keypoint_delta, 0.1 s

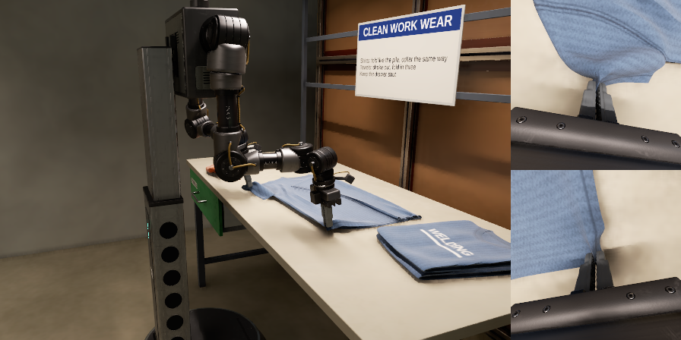R 225 484 1225, 13 99 5, 36 0 -93, 5. L -32 473 1645, 23 97 9, 36 0 -93, 4. Base. Camera 1340, 0 24 97, 100 1 0

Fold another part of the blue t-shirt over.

R498501499500501503503501495 L498502499501499495497499504
